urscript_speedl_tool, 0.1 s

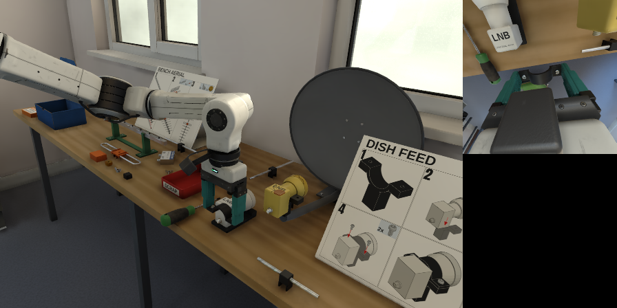R -10 423 662, 0 100 0, 72 0 -70, 83. Base. Camera 526, 1 39 92, 100 -2 0

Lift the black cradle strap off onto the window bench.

speedl(in_tool([-0.002, 0.006, 0.199, 0.00, 0.00, 0.00]), a=5)
rq_move(47)
set_base([0.000, 0.000, 0.00])
